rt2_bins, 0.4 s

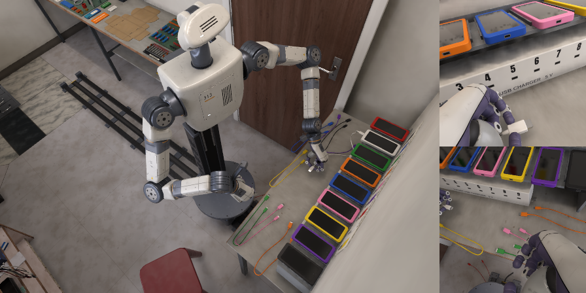R 366 -64 1025, -51 44 -74, 86 21 -47, 11, tips 17 29 107, 17 66 108, 6 43 74, -10 40 66, -22 39 60. L 438 295 833, 8 -45 -89, -98 -18 0, 4, tips 18 -33 106, 18 -60 108, 7 -44 65, -10 -42 58, -22 -41 52. Base. Camera 773 -366 2104, -49 25 -84, 59 80 -10

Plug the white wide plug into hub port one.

0 128 128 128 128 128 128 225 128 128 128 128 128 128 128 128 128 128 128 128 128 128 128 124 156 142 127 128 186 255 128 128 128 128 128 127 128 128 127 128 127 127 128 127 127 128 128 128
